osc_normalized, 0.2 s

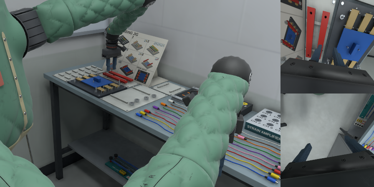R 721 -7 1072, 0 0 -100, 0 100 0, 110. L 166 1025 906, 0 -1 -100, -54 -84 1, 36. Base. Camera 636 -672 1500, -15 91 -39, 98 19 5

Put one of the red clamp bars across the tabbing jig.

[0.002, 0.000, -0.001, 0.000, 0.000, 0.000, -1.00, 0.126, 0.065, -0.078, 0.000, 0.000, 0.000, 0.34, 0.000, 0.000, 0.000]
